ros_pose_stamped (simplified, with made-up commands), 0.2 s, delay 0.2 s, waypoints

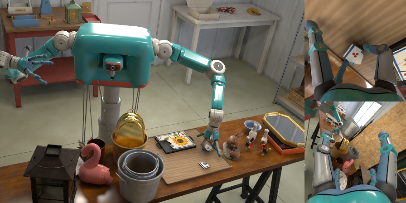R 352 -310 439, 20 98 -7, 98 -20 -5, 126, tips 0 -73 123, 72 0 123, 0 72 123, -72 0 123. L 331 566 21, 0 0 -100, 50 -86 0, 53, tips 0 33 123, 93 0 111, 0 -33 123, -97 0 108. Base. Camera 1856 43 1215, -85 10 -51, 5 99 11
right_pose: {position: {x: 0.3516, y: -0.3103, z: 0.4390}, orientation: {x: -0.578, y: -0.448, z: -0.518, w: 0.444}}
right_gripper: {position: 0.1261}
right_thumb: {thumb_x: 0.0000, thumb_y: -0.0726, thumb_z: 0.1232}
right_index: {index_x: 0.0724, index_y: 0.0000, index_z: 0.1233}
right_middle: {middle_x: 0.0000, middle_y: 0.0724, middle_z: 0.1233}
right_ring: {ring_x: -0.0724, ring_y: 0.0000, ring_z: 0.1233}
left_pose: {position: {x: 0.3315, y: 0.5665, z: 0.0207}, orientation: {x: -0.965, y: -0.261, z: -0.002, w: 0.000}}
left_gripper: {position: 0.0534}
left_thumb: {thumb_x: 0.0000, thumb_y: 0.0334, thumb_z: 0.1229}
left_index: {index_x: 0.0933, index_y: 0.0000, index_z: 0.1111}
left_middle: {middle_x: 0.0000, middle_y: -0.0334, middle_z: 0.1234}
left_ring: {ring_x: -0.0965, ring_y: 0.0000, ring_z: 0.1080}
base: {forward: 0.0000, left: 0.0000, turn_left: 0.000}

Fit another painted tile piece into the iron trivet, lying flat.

right_pose: {position: {x: 0.3518, y: -0.3100, z: 0.4387}, orientation: {x: -0.578, y: -0.449, z: -0.518, w: 0.444}}
left_pose: {position: {x: 0.3322, y: 0.5641, z: 0.0189}, orientation: {x: -0.965, y: -0.261, z: -0.002, w: 0.000}}
left_gripper: {position: 0.0516}
left_thumb: {thumb_x: 0.0000, thumb_y: 0.0314, thumb_z: 0.1229}
left_index: {index_x: 0.0961, index_y: 0.0000, index_z: 0.1084}
left_middle: {middle_x: 0.0000, middle_y: -0.0310, middle_z: 0.1233}
left_ring: {ring_x: -0.0966, ring_y: 0.0000, ring_z: 0.1080}
base: {forward: -0.0007, left: 0.0001, turn_left: 0.000}
